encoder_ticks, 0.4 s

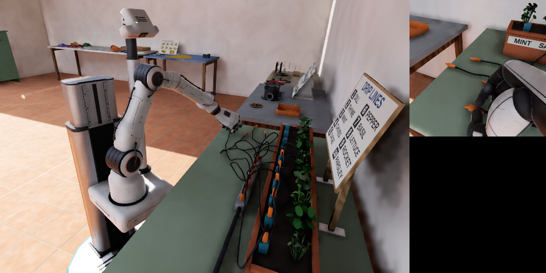R joints -93 20 101 -65 34 113, 87 723 823, -22 46 -86, 91 42 0, 0, tips 25 52 154, 26 79 156, 9 62 94, -14 58 84, -30 58 76. Torso joints 306. Base. Camera 882 -432 1420, -60 68 -43, 74 67 3
986,2275,3198,1310,2436,3335,0,25,52,154,26,79,156,9,62,94,-14,58,84,-30,58,76,306,0,0,2048

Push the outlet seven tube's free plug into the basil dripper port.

986,2260,3183,1348,2457,3280,0,26,57,152,27,74,155,9,64,90,-15,60,80,-30,59,72,306,0,0,2048
